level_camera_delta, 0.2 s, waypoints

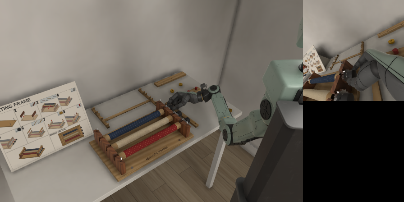R 153 984 1160, -72 33 -61, -59 18 79, 11, tips 20 36 148, 21 78 149, 8 54 76, -13 52 67. Base. Camera 1871, 2 63 78, 100 -4 0

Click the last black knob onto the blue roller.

R501500500500499500489t504536485i507465485m500500500r500500500 B500500501
